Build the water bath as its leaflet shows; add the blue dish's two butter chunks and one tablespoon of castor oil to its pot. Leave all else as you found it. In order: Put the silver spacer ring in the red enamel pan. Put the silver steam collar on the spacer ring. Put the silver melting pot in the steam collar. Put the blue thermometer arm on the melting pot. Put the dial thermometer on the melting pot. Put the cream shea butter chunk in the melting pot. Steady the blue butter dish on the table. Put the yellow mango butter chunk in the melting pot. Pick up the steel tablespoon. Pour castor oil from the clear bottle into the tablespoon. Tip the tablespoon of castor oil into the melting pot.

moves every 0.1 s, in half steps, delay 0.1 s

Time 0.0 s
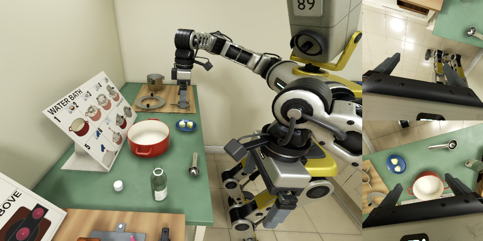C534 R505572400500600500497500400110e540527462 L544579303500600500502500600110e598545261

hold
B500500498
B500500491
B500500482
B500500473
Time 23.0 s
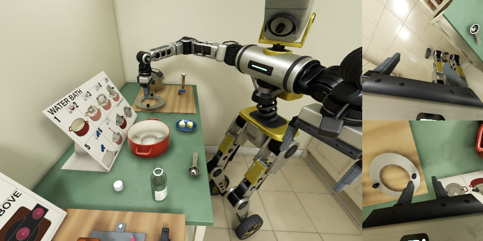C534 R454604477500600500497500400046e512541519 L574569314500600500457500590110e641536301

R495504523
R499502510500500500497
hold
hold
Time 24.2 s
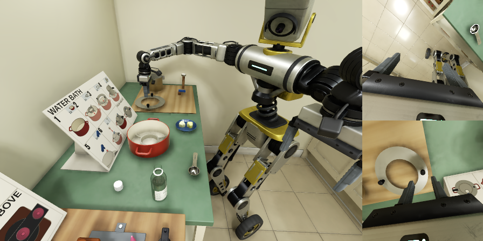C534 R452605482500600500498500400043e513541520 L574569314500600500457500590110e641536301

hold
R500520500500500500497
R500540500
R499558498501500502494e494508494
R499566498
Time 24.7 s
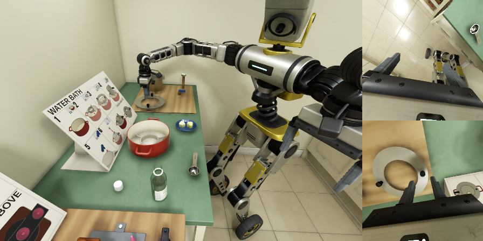C534 R452611482500600500498500400036e512542519 L574569314500600500457500590110e641536301

R499560498
R502548499
R500532500
R500522500
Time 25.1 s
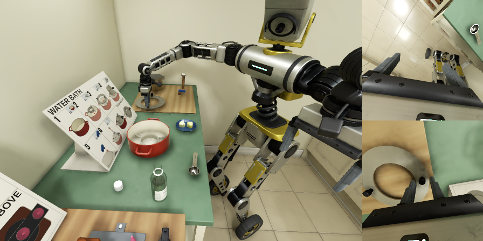C534 R453623481500600500498500400036e511545517 L574569314500600500457500590110e641536301

R500512500
hold
R500500500
hold
R500500500500500500464
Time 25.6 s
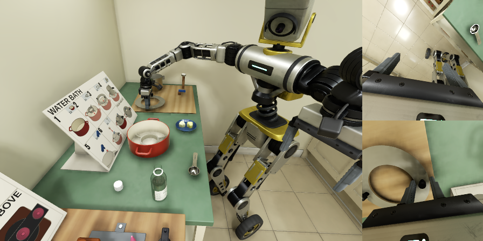C534 R452625481499600500498500400036e510546517 L574569314500600500457500590110e641536301

hold
hold
hold
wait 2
R500476500
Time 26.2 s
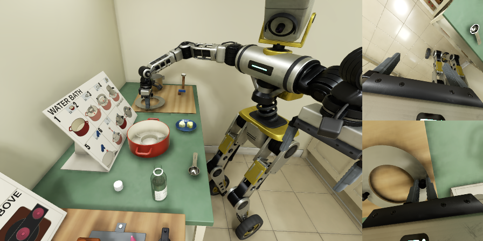C534 R452625481499600500498500400017e510546517 L574569314500600500457500590110e641536301

R502452495
R504436470
R509436441502498499500
R511446416
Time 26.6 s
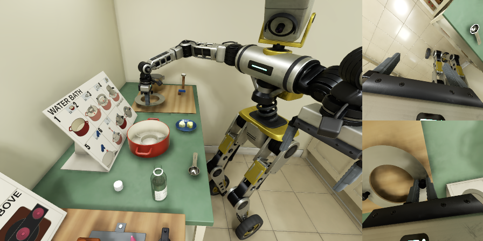C534 R453615477499600500497500400017e510543517 L574569314500600500457500590110e641535301

R514458404
R514466401e470484453
R516472400e469484446 Le503498501
R517476397e470486441
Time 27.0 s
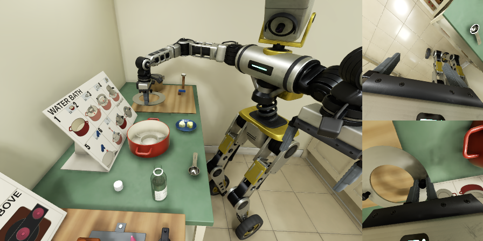C534 R456607456500600500498500400017e504540507 L574569314500600500457500590110e641535301

R517480397
R514482397
R514486397
R517492397
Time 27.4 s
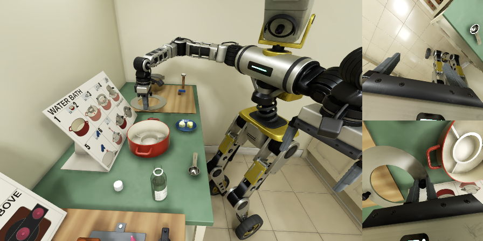C534 R459603434500600500498500400017e498538492 L574569314500600500457500590110e641536301

R517492397501498502500
R516492396
R516492396
R516492396
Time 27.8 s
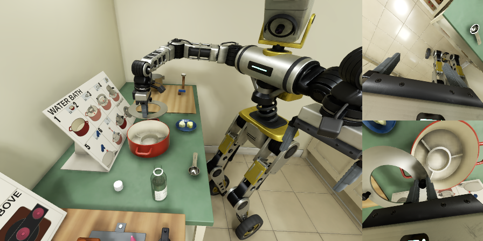C534 R463601411500600500499500400017e495539473 L574569314500600500457500590110e641536301

R515490398
R514490401
R516492407
R513494427
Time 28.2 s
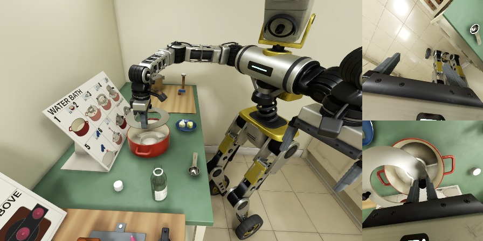C534 R466600389500600500499500400017e497539452 L574569314500600500457500590110e641536301

R508496452
R502498478
R502498495
hold
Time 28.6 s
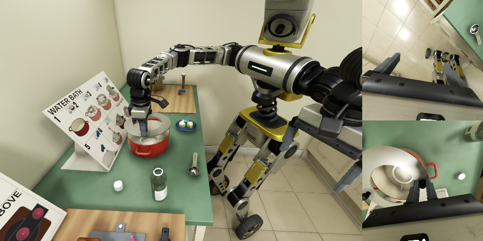C534 R468599380499600500499500400017e500540445 L574569314500600500457500590110e641536301

hold
hold
hold
R496516502506504499500
R492534502508508498500
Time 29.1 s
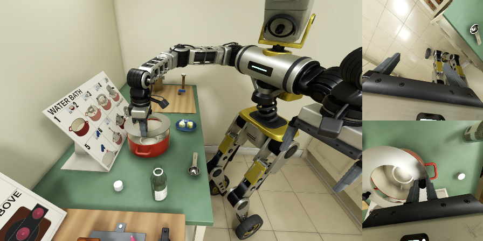C534 R468600380499600500499500400017e500540444 L574569314500600500457500590110e641536301

R496538500
R498530501
R501522502503500501500
R500514500
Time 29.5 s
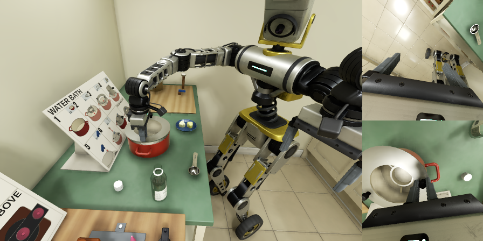C534 R467607381500600503496503400017e501544442 L574569314500600500457500590110e641536301

R500512500
R501512502
R501508502
hold
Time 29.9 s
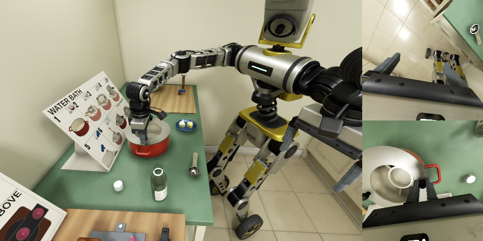C534 R467610381500600503496503400017e501546441 L574569314500600500457500590110e641536301

hold
R500500500500500500521
hold
hold
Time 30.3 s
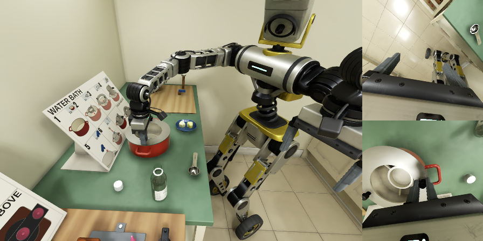C534 R467610381500600503496503400038e501546442 L574569314500600500457500590110e641536301

hold
hold
hold
R500476500
R500452504500502500500
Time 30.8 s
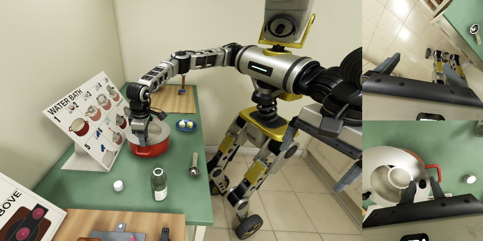C534 R467610381500600503496503400038e501545441 L574569314500600500457500590110e641536301

R499436523500506500500
R496436548500512500500
R494458576500520500500e474464582
R493484595500526500503
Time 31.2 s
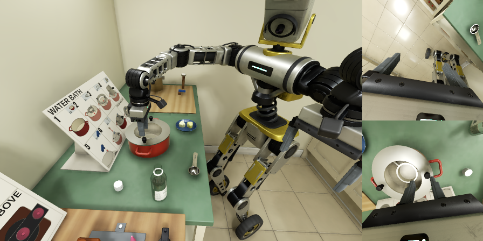C534 R466597387500600503489503401038e497537454 L574569314500600500457500590110e641536301

R491496605500528500500
R490498608500530500500
R490498608500530500500
R492498607500528500500
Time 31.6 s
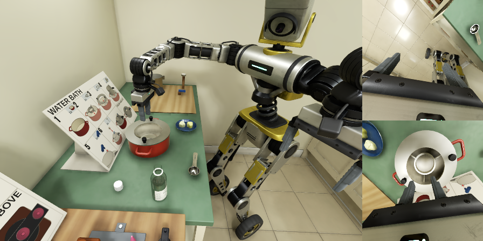C534 R464596410500600502468502405041e495535477 L574569314500600500457500590110e641535301

R491498605500528500500
R491498605500528500500
R491496605500528500500
R491496605500528500503
